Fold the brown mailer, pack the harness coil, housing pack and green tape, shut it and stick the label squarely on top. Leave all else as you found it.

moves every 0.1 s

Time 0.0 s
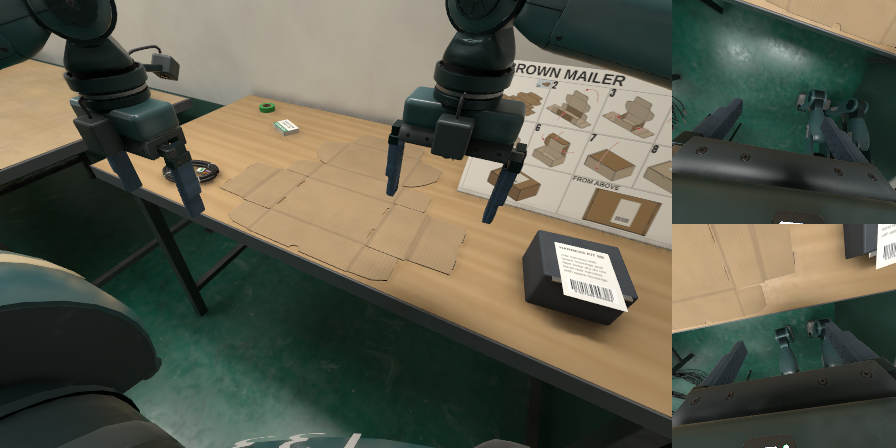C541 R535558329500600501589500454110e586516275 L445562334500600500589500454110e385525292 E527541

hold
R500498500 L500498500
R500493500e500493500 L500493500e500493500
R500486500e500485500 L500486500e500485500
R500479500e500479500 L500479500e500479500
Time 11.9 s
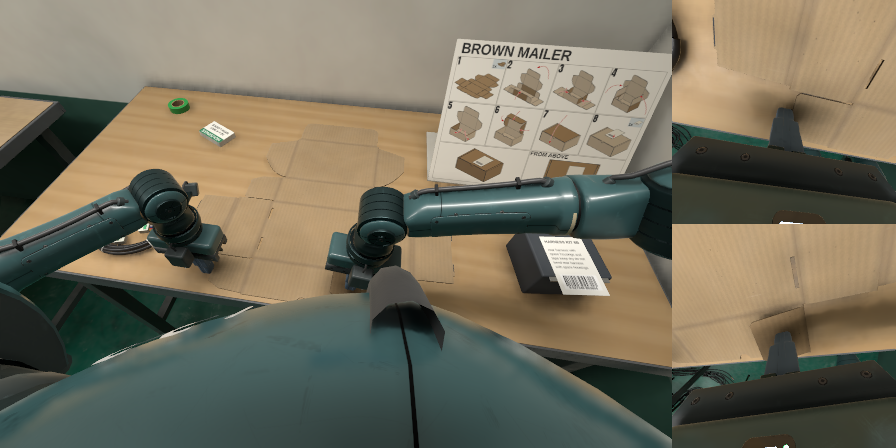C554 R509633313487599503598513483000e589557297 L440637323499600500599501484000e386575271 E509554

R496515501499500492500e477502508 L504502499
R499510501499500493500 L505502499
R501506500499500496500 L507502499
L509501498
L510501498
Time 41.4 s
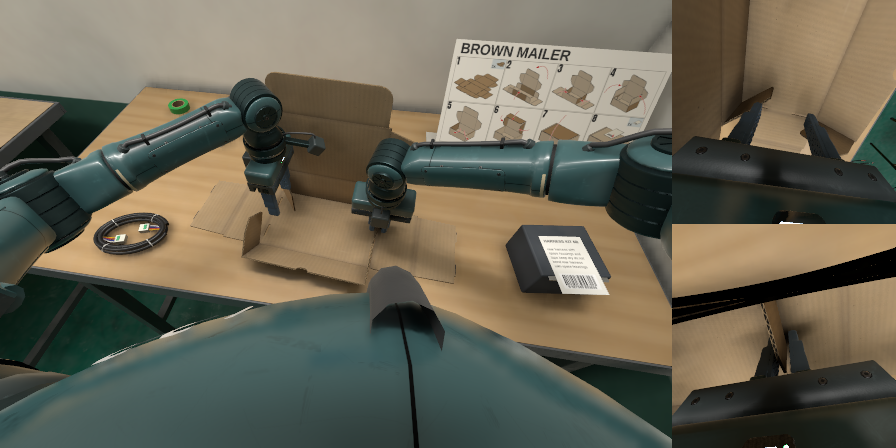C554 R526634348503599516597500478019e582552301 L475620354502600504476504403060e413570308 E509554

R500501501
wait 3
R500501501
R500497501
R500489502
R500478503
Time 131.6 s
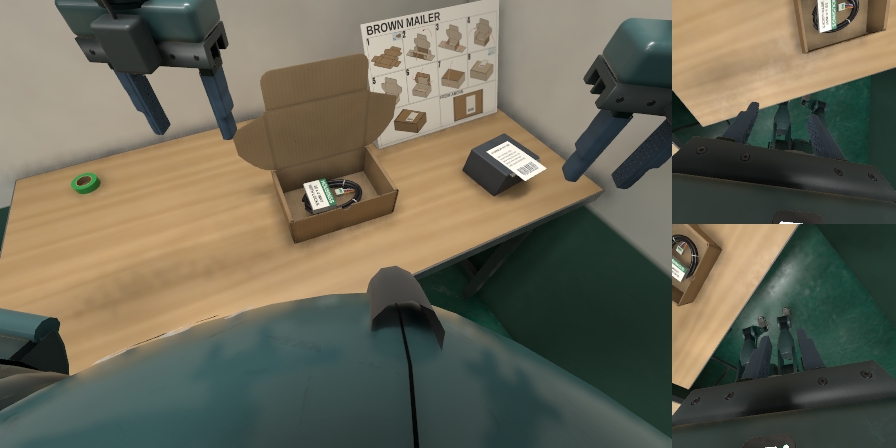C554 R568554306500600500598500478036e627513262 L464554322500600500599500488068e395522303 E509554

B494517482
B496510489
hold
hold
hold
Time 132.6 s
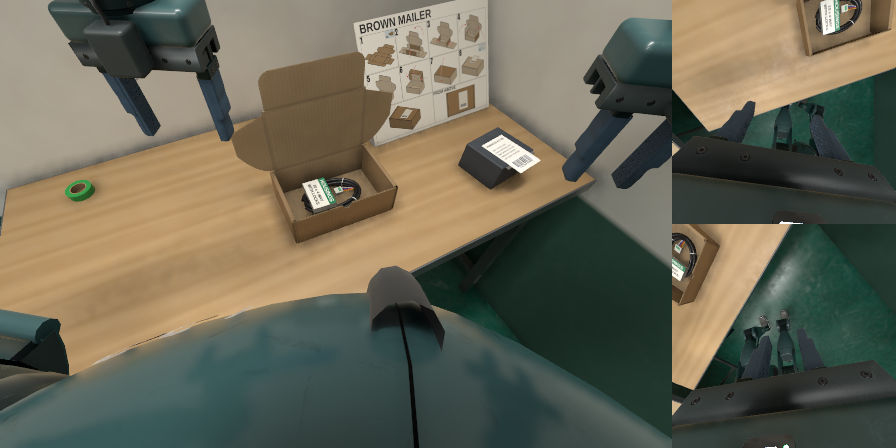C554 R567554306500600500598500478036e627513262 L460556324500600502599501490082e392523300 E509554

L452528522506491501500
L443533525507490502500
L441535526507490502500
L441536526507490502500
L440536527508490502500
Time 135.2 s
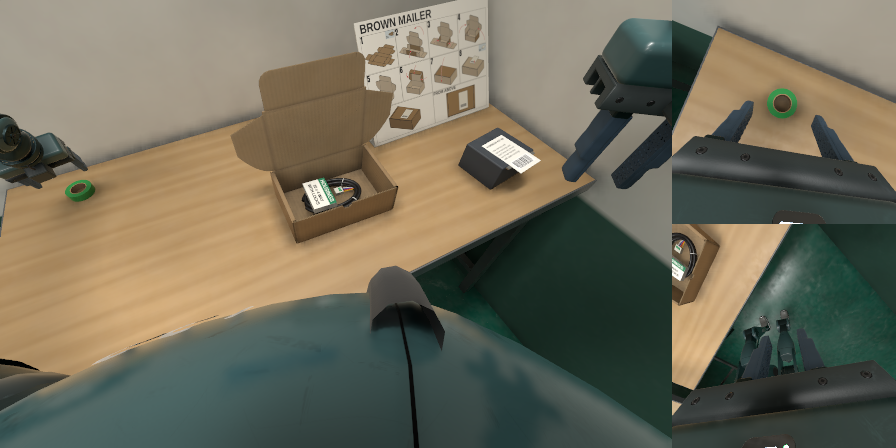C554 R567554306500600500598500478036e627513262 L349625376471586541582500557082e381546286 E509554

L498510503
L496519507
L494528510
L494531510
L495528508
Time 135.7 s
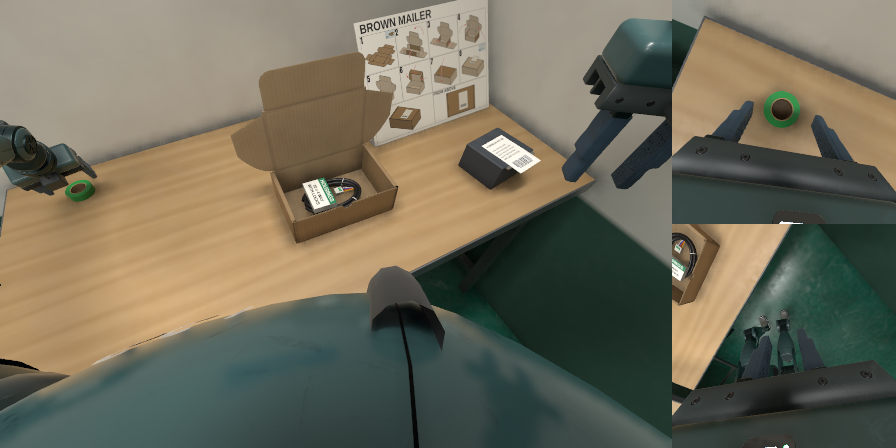C554 R567554306500600500598500478036e627513262 L347635379471587541582500557082e389555294 E509554

L496520505
L498513503
L499508500500499500500
hold
hold
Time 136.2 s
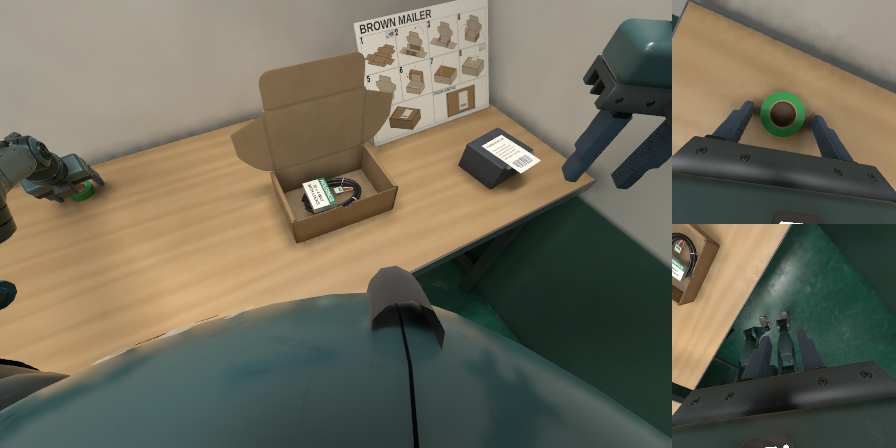C554 R567554306500600500598500478036e627513262 L346642381471587541581500558082e400563301 E509554

hold
L500499500500500500460
L500500500500500500460
L499500500500500500460
L500500500500500500460
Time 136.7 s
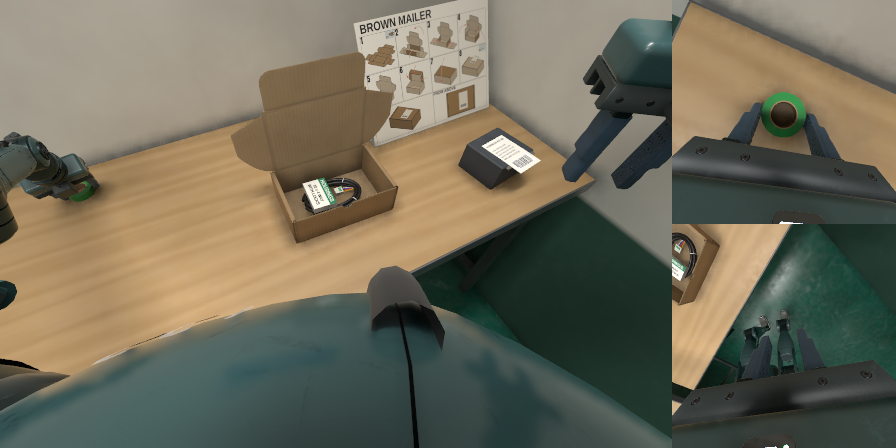C554 R567554306500600500598500478036e627513262 L346642381471587541581500558057e400563301 E509554

L500500500500500500460
L500500500500500500490
L500500500500500500490
L500500501500500500490
hold
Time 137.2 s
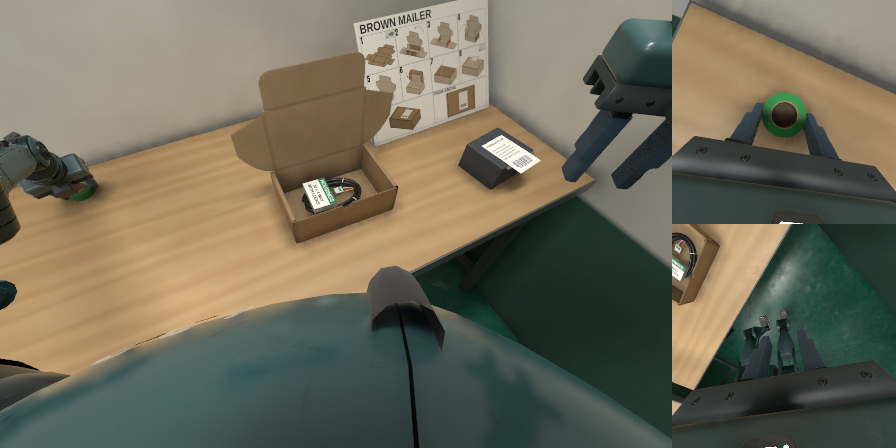C554 R567554306500600500598500478036e627513262 L346642381471587541581500558057e400564301 E509554

hold
L500500500
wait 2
L500494501
L499488501
L499480500500501500500
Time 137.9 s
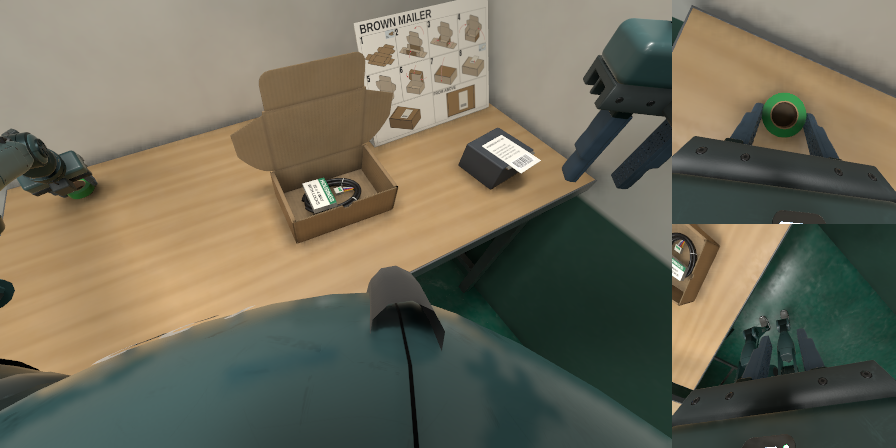C554 R567554306500600500598500478036e627513262 L346640381471587541581500558057e397561300 E509554

L500476499
L500477499
L500484500
L500492500
hold
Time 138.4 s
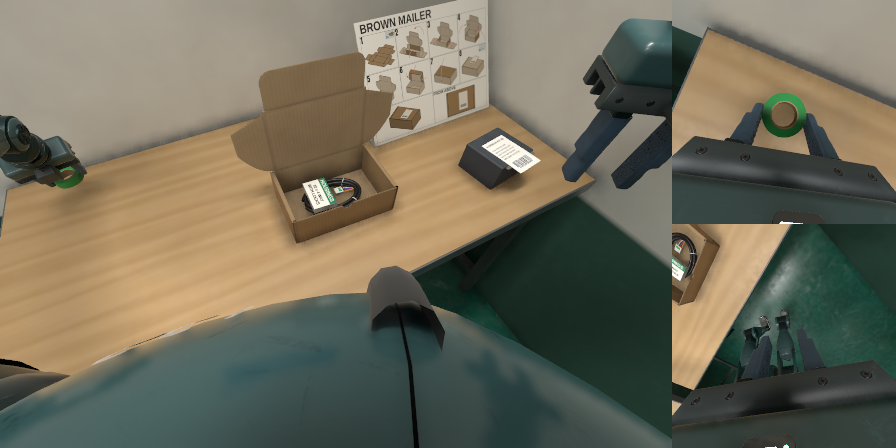C554 R567554306500600500598500478036e627513262 L346631381471587541582500557057e389553295 E509554

hold
hold
B501498502
B503493507
B506486515
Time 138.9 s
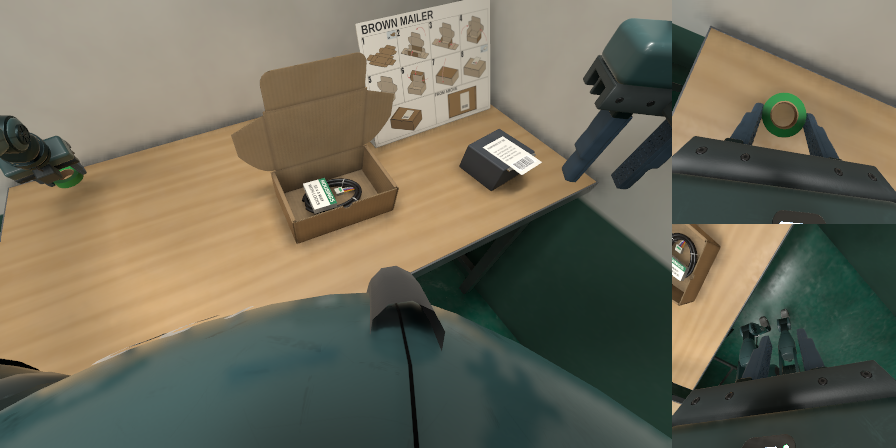C554 R568554306500600500598500478036e627513261 L346631381471587541582500557057e389553295 E509554

B509479523
B512474530
B515469535
B516467537
B516466538
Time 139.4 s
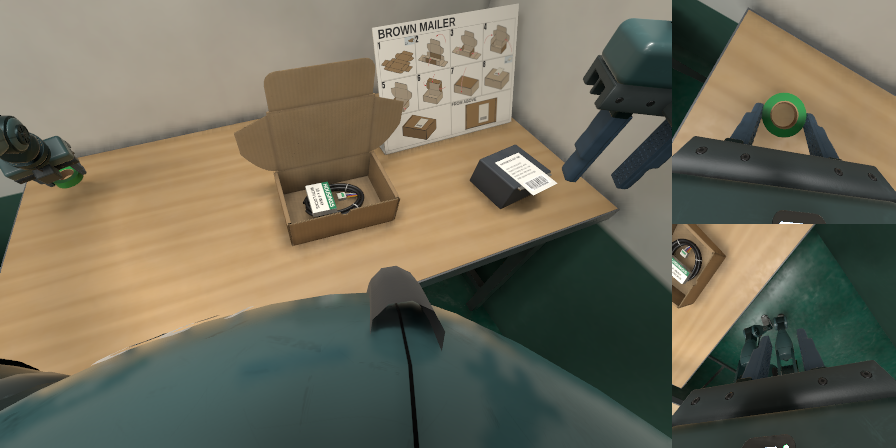C554 R567555306500600500598500478036e625513260 L346630381471587541582500557057e388553295 E509554

B515467537
B514469535
B512474530
B510479524
B507486516
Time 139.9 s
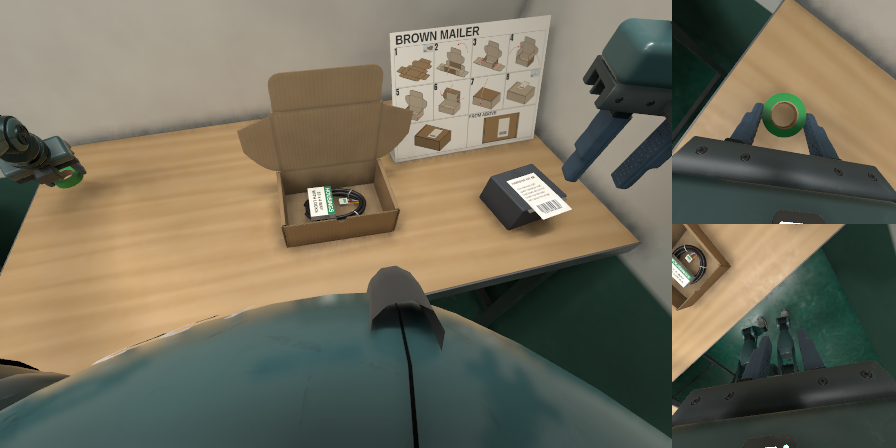C554 R567555306500600500598500478036e626513261 L346630381471587541582500557057e388553295 E509554

B503493508
B501496504
B501493507
B502486514
B503479521
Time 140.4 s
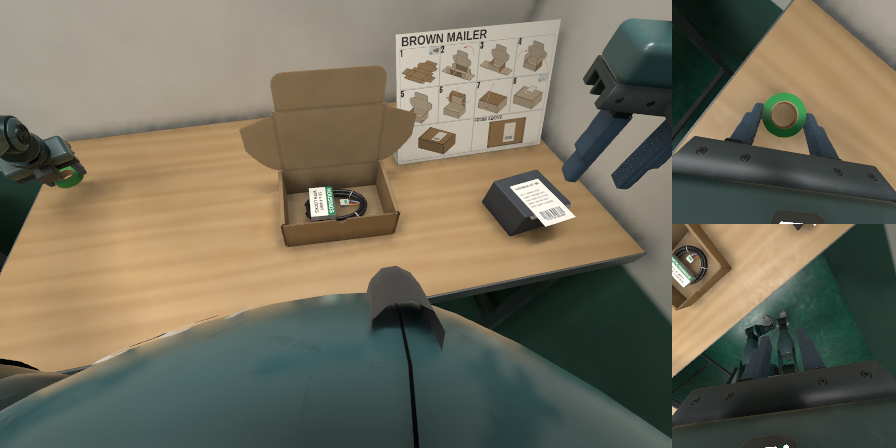C554 R568554306500600500598500478036e626513261 L346631381471587541582500557057e388553295 E509554

B505473527
B506468531
B506466534
B506465535
B507465535
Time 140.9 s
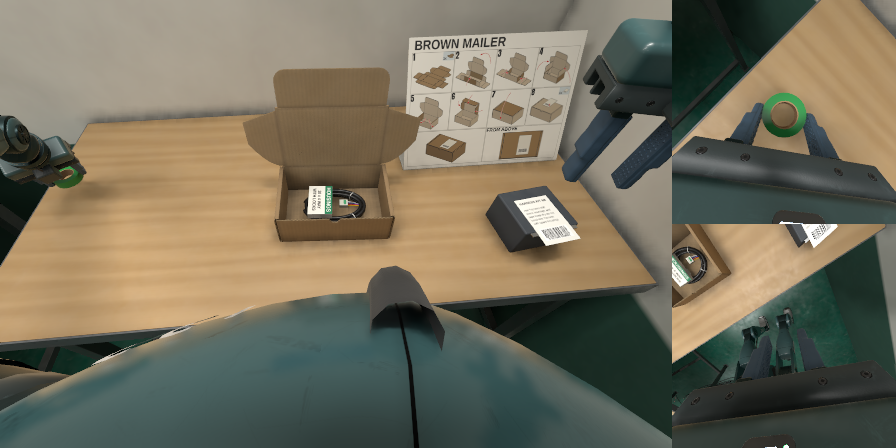C554 R567554306500600500598500478036e625513261 L346630381471587541582500557057e388553296 E509554

B506467534
B505470531
B504474526
B504480520
B503487513
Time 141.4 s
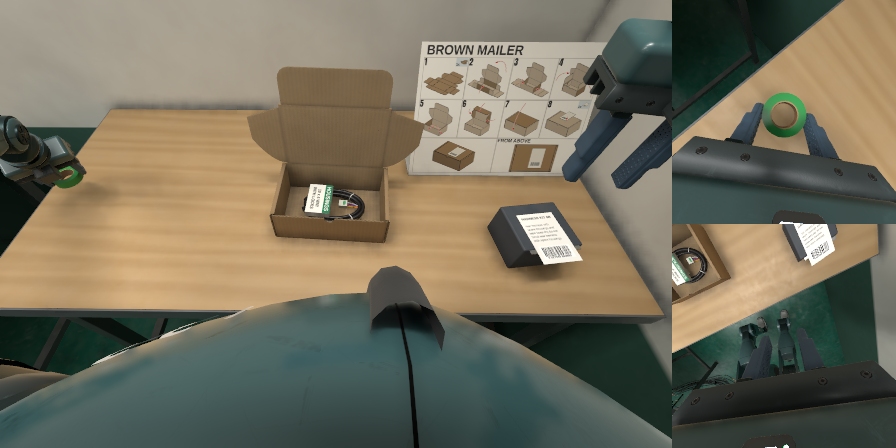C554 R567555306500600500598500478036e626513262 L345630381471587541582500557057e388553295 E509554

B501494506
hold
hold
hold
hold
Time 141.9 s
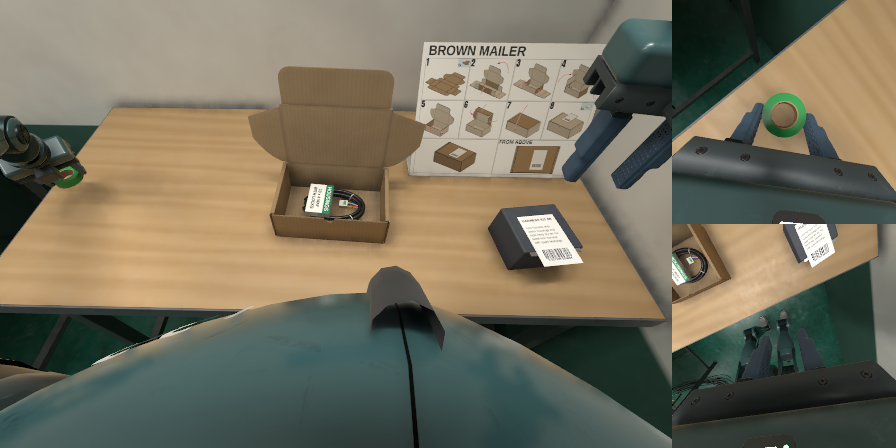C554 R567554306500600500598500478036e627513262 L346631381471587541582500557057e389553294 E509554

hold
hold
L510500500500502500500
L524500500500504500500
L543498500499506501500
L559497499499508501500
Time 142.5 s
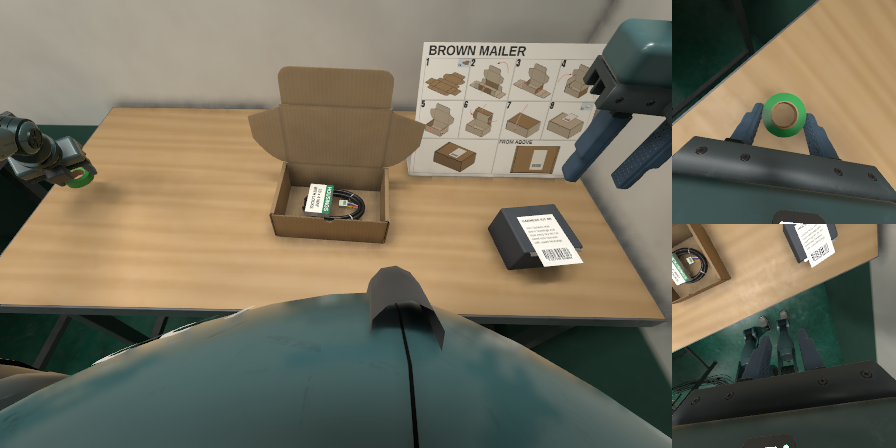C554 R568554306500600500598500478036e627513262 L355630381473587542585500553057e385550291 E509554

L568496497499508500500
L570495495499508500500
L570493495499508500500
L570492495499507500500e502493505
L570491494499507499500
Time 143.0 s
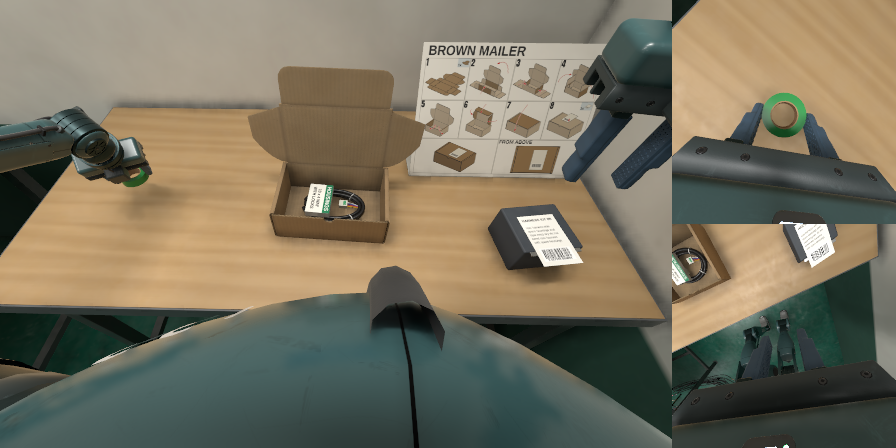C554 R568554306500600500598500478036e627513262 L391627378479587545591502541057e383546289 E509554

L570490494499507500500
L569490493499507500500
L567490494499506500500
L568490494500506499500
L569490493500506499500e520503522
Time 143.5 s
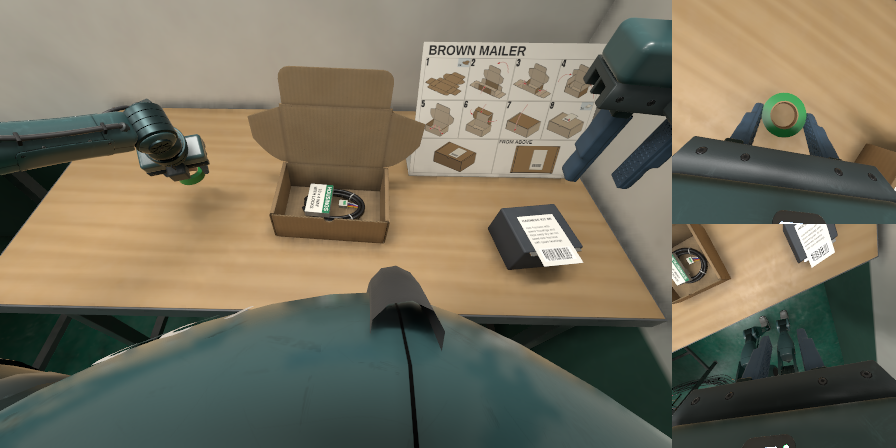C554 R567554306500600500598500478036e627513262 L427621374484587546595501530057e388547296 E509554

L569490492500506500500e524501525
L568489493500507500500e527501526
L569490493500507500500e531504526
L569490493500506500500e537505527
L570491492501506500500e540504526
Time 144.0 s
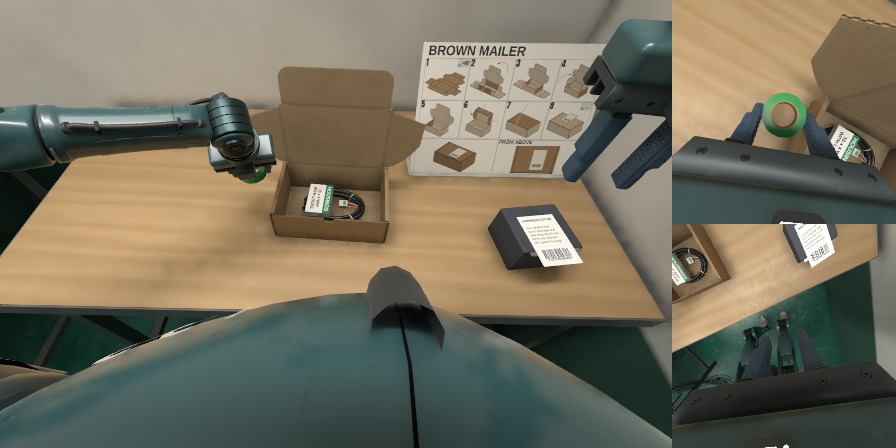C554 R568555306500600500598500478036e627513262 L463616370490587548598501519057e404548310 E509554

L570491493501507499500e544505524
L570492493500507499500e547503522
L569494493500507499500e550504519
L567497494501507499500e551505515
L564500494501507499500e551505511
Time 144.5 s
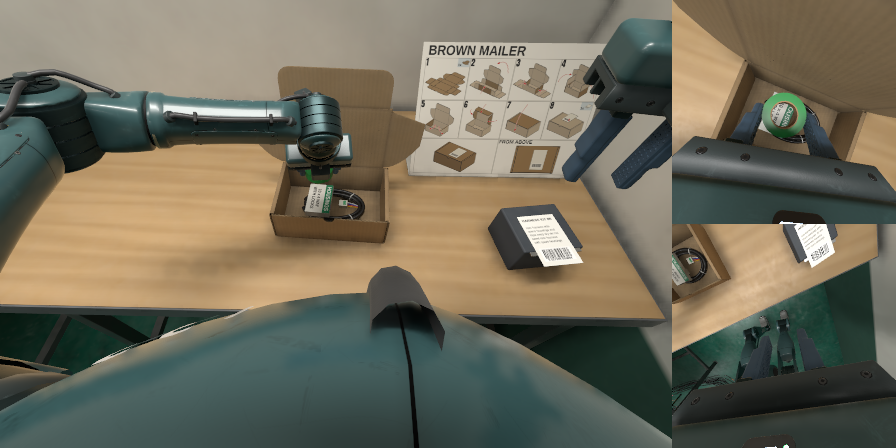C554 R567554306500600500598500478036e627513262 L499612366497587550600500507057e429550320 E509554

L549503496501506500500
L532504497501505500500
L515503499
hold
hold
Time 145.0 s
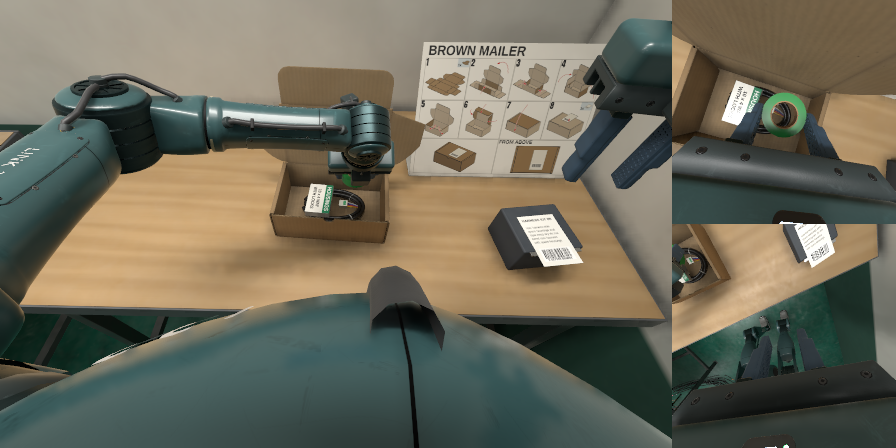C554 R567554306500600500598500478036e627513262 L514613365500586551600500500057e441552322 E509554

hold
L500510500
L500521500
L500535500
L500542501e507518495
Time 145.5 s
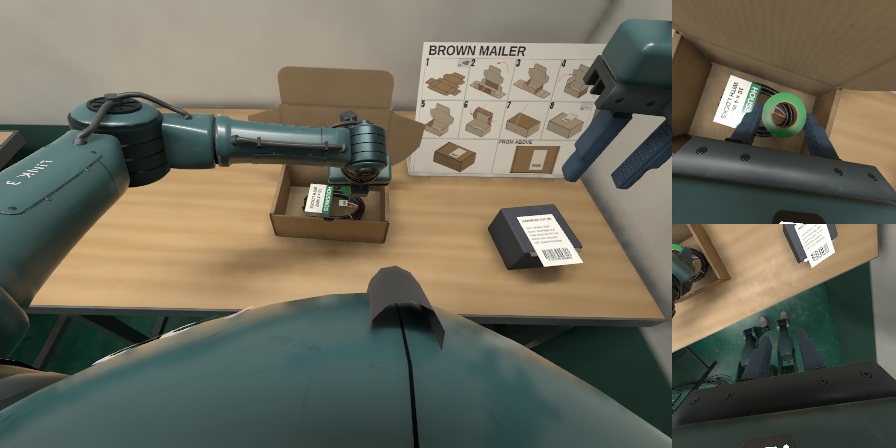C554 R567554306500600500598500478036e627513262 L514624365500586551600500500057e442556321 E509554

L500540500
L500531500
L500520500
L500511500500500500514
L499504500
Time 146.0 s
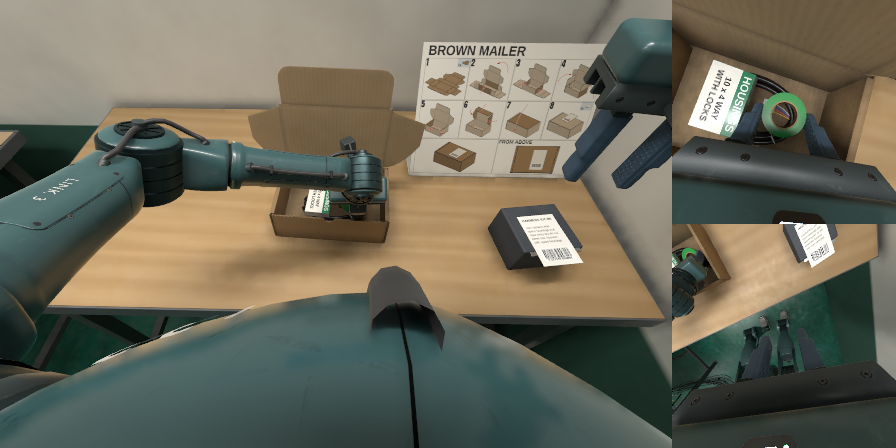C554 R568554306500600500598500478036e627513262 L514636365500586551600500500061e445563319 E509554

L499504499
hold
hold
hold
R499504509501495501490 L501491500
R497509520503489503500 L501481500
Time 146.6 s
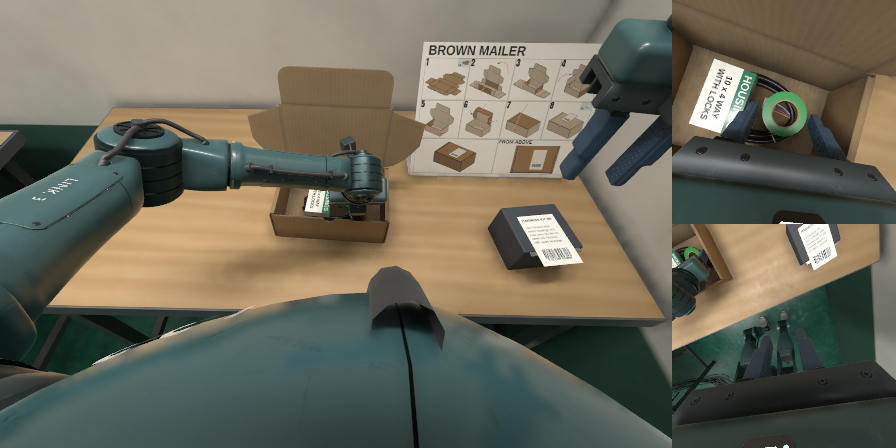C554 R567555308499600501598501482029e627513263 L514634365500586551600500500071e445563319 E509554

R494517538506481505500 L500466501
R492524553508475507500 L498455501499502500460e490475508
R491528561508471508500 L490449501499510500460e475469507
R491529563509470508500 L478450500498518501461e460467503
R490530565510467509500 L462452501497526501500
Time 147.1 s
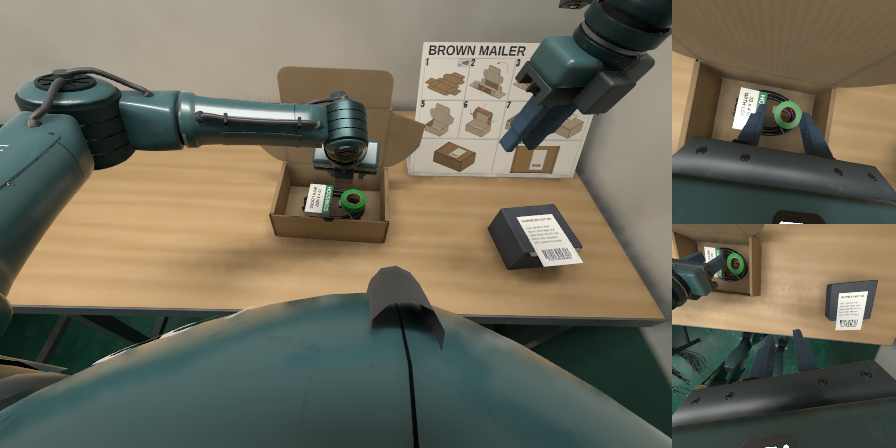C554 R563568336483598510594513530026e622521273 L508611365508587549598501482042e434550322 E509554

R490530565511465510500 L451455503496532501500
R490528559512466510500e479522527 L446460506496535501500
R490525553512467509500 L447463508496535500500e443474474
R490522546512468508500 L450466511497534499500e455477475
R489521541511470508500 L454470516498533499500
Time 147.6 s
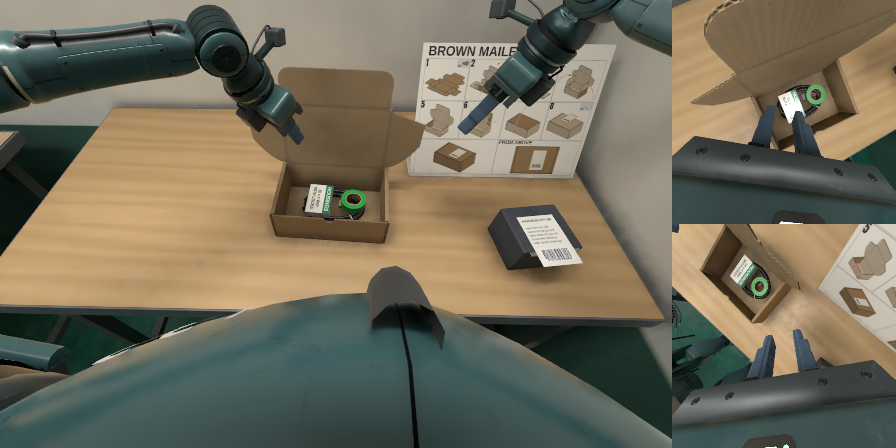C554 R558582364461591511558515580026e610532288 L481591369532590531571499430026e403536311 E509554

R487521537511471508500 L457476519498534499500
R485518532510472507500 L462481521499533498500
R485518527510474507500 L465488522500532498500
R486515520508479506500 L471498523501531498500
R490513513506484504500 L476507524501531498500
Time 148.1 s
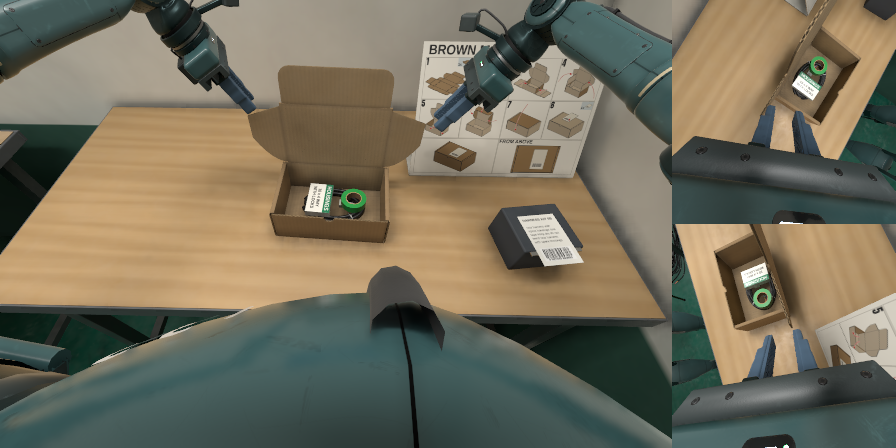C554 R551590378447585504516505599026e589542300 L463584381545589507522497403026e401536309 E509554

R493508508504489502500 L481513523501529498500
R496504504502495501500 L488516517501523498500
L494515510501516499500
R501500500501500500500 L498510504501508500500
hold
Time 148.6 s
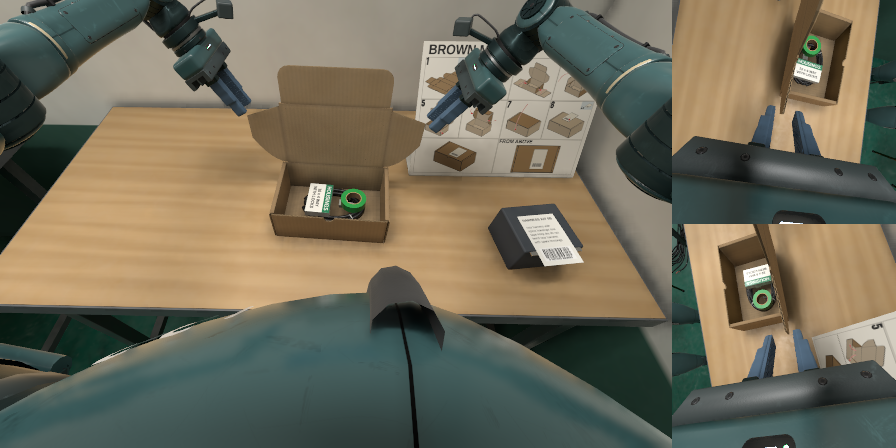C554 R550592379445584503509502600026e580542303 L458590387547588493491497400026e416540317 E509554

R500500500 L499500501501500501500
L499500501
hold
R500501500 L500501500
R498505501 L500507499e499499500
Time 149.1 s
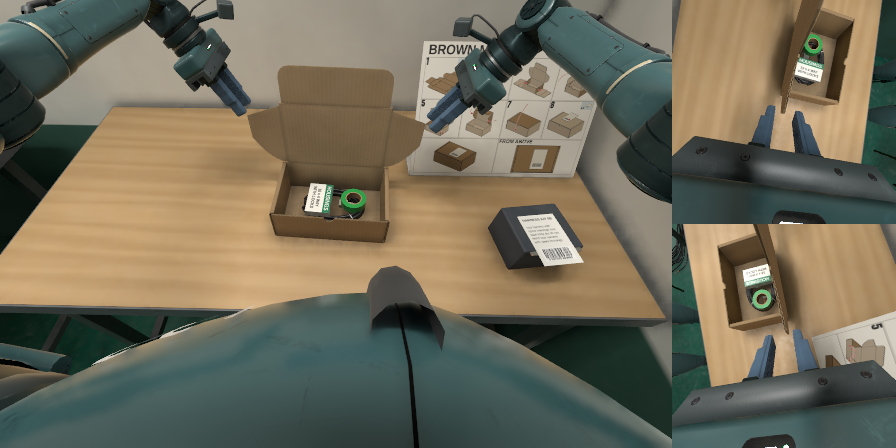C554 R550592380446584503509502600026e580542303 L458591388546588494492498400026e416540317 E509554

R495511502 L501515499
R490517503 L505522499
R487521503 L509525498
R488518501 L509520498
R492512500e484504503 L506512499
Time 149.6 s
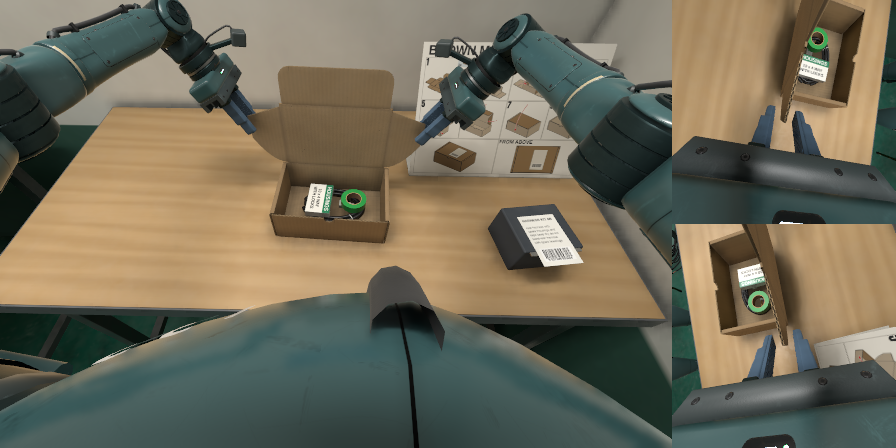C554 R545601380446584503509502600026e571546304 L461601387546588494492497400026e417544317 E509554

Re489501502 L503505500
hold
hold
R500500500500500500474 L500500500500500500475
hold
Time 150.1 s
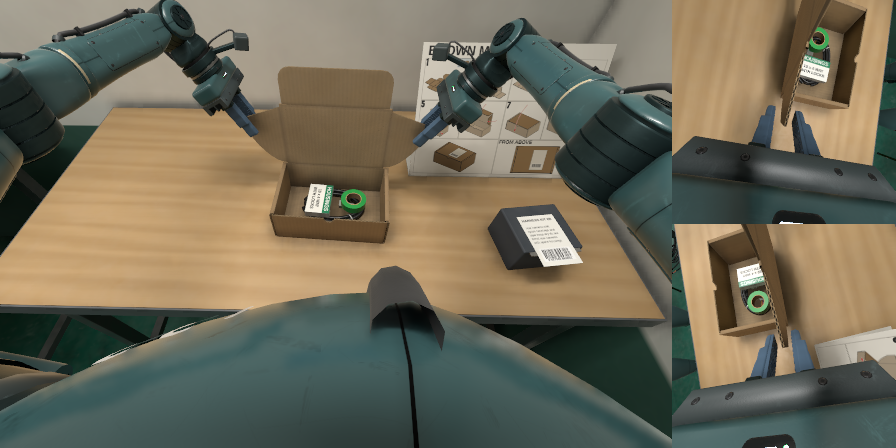C554 R544602380445584503509502600017e568546305 L462602387547588494491498400021e417545318 E509554

hold
hold
hold
hold
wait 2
R501500501500503500504 L500500499501497500504
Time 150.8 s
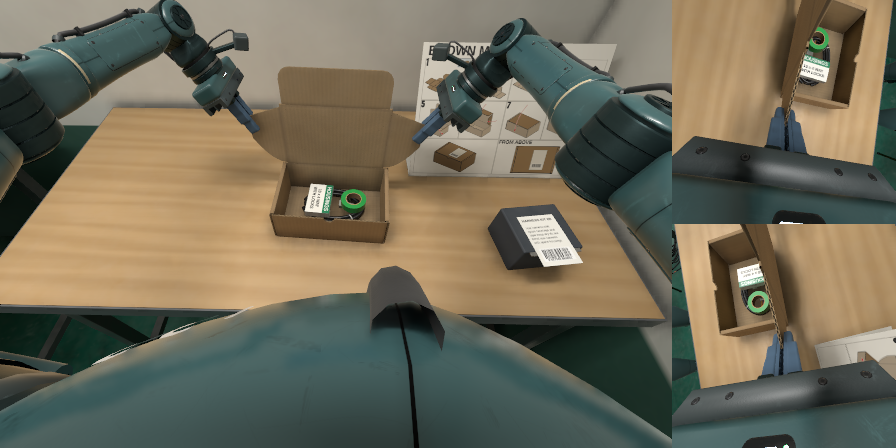C554 R544602380445584503509502600002e569546305 L462602387547588494491498400002e417545318 E509554

R500500499501506500500e545506491 L500500497501494501500
R499500495501508500500 L501500496501492501500
R498501491500512501500 L501500494500488502500
R497500491501517501500 L501500492500484502500
R496500490502519502500 L501500490500481502500
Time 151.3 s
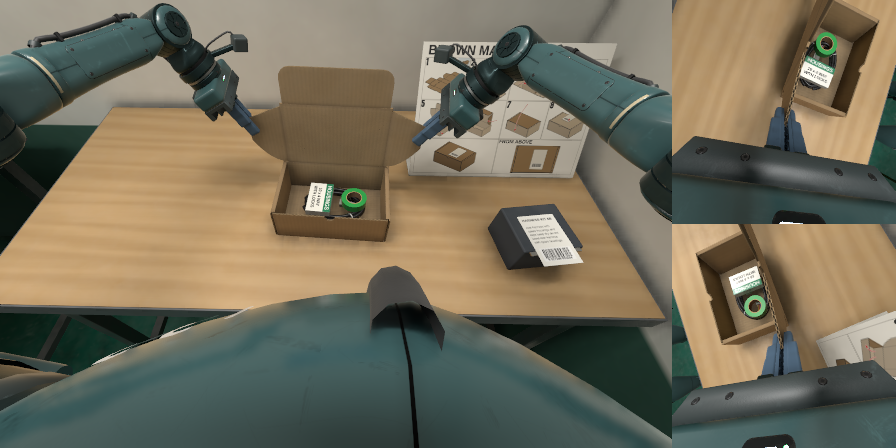C554 R544602378448584514527501596003e591548298 L462602384546589504510499400003e408545313 E509554

R494501488503523502500 L503500487500476502500
R492501486503529503500 L504501485500470503500e475489483
R489501485504532503500 L505502484500468503500e481487487
R488502486505530504500e520495486 L506502485499469503504
R488503488505529504500e511507490 L507503487499470502500
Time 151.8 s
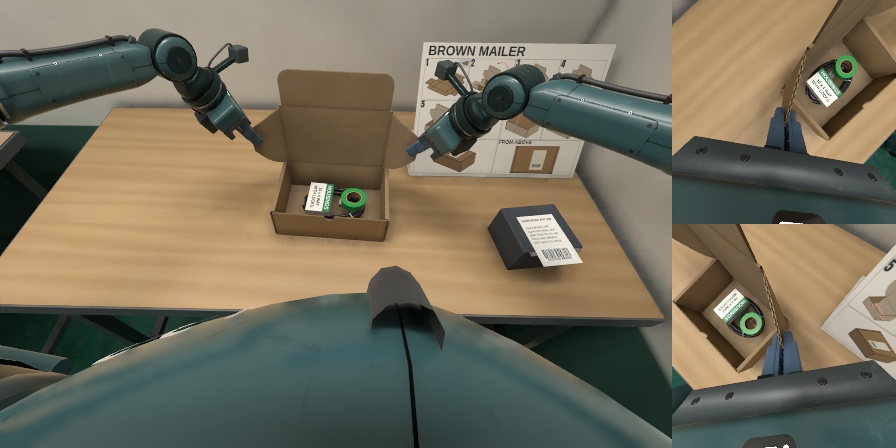C554 R540602372460580544570496571003e607546289 L464603377535590527556504417003e396540305 E509554

R487503489506529504500e504521492 L509503488499469501500
R486503490506530504504e496527496 L510503488499469500500
R485504491507531505500e488527501 L511503488499467499500
R485504493508532505500 L512504488500467498500
R485505494510532504500 L512505489501467497500
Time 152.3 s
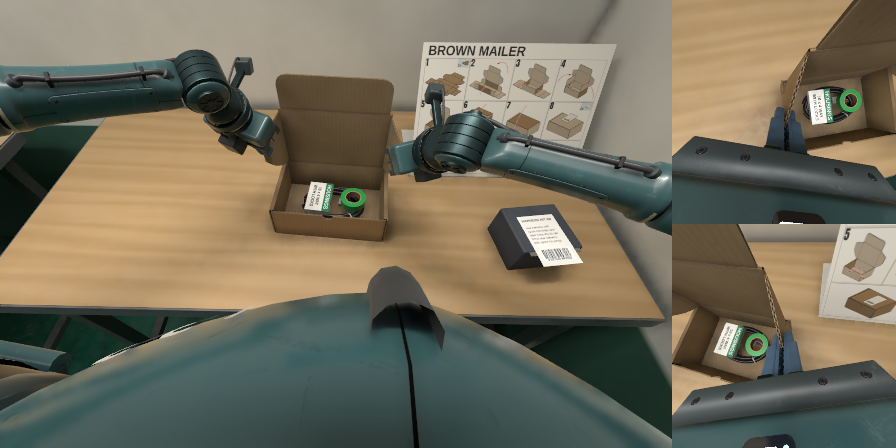C554 R533603366486571569597496524003e604557288 L470604370516589543591504459003e398539307 E509554

R486507494512530504500 L512507490503469496500
R489510493517525504500 L509511489507474496500
R492513490522519503500e476532496 L505515488512481496500
R497517489526509500500e487528490 L500519487515491497500
R500517489526501498500e496524487 L496519488516498500500
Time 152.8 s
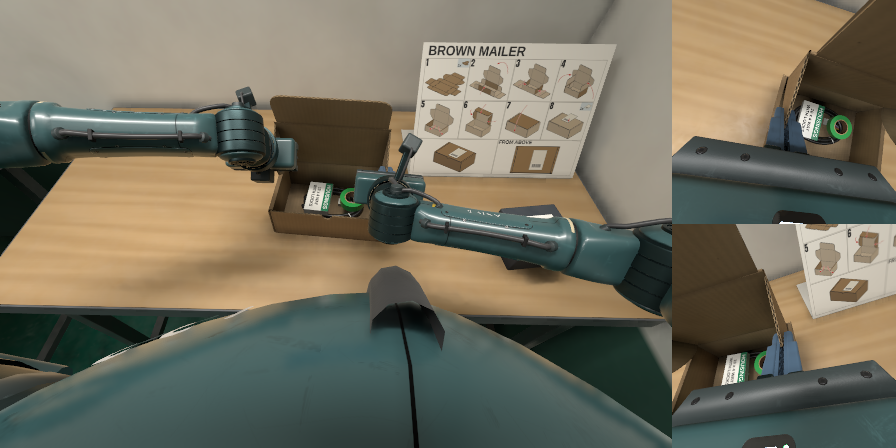C554 R528608362511543590599502487003e592573288 L475609364505578562600498495003e402547309 E509554

R503515491520497496500 L494516491512502502500
R504511494512497497500 L495511495508503503500
R503506497505498498500 L496506498
L498503499
hold
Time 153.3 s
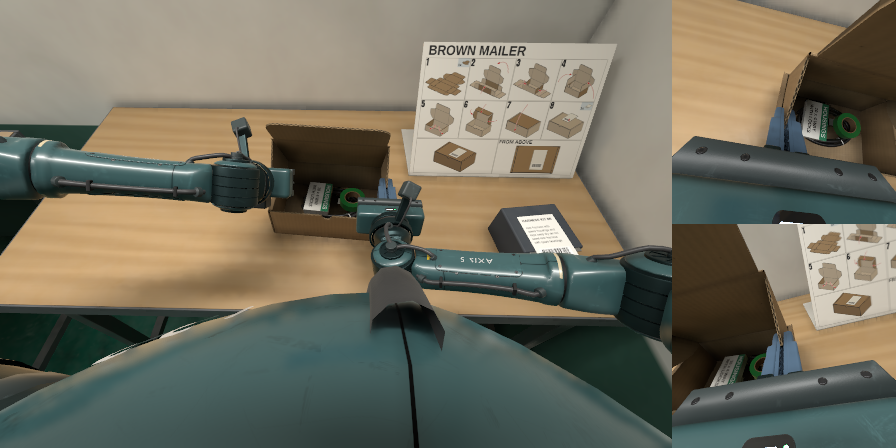C554 R528611359507522597600499493003e593578284 L473613361508568573599500490003e399551306 E509554

L499502500499499501500
hold
hold
L499502500499499501515
hold
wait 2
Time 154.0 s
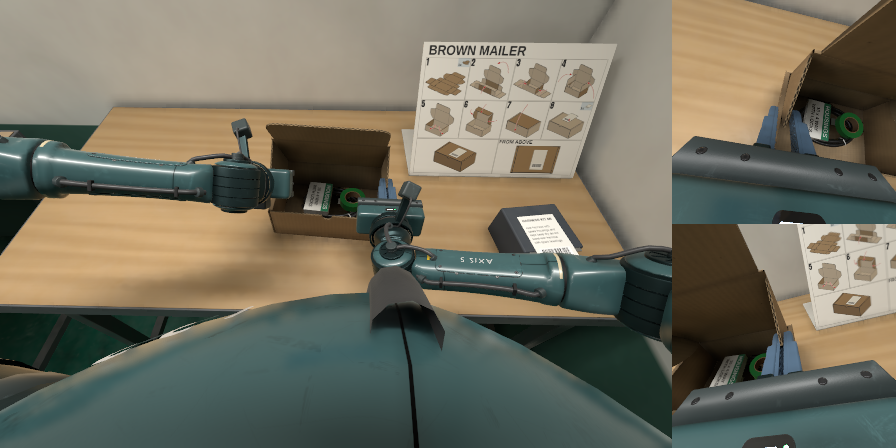C554 R528611359507522597600499493003e593578284 L473614361507569572600500490018e400551306 E509554

R502502500 L500498499
L499497493
L498494486
L498488477499502501500
L497479472498505503500
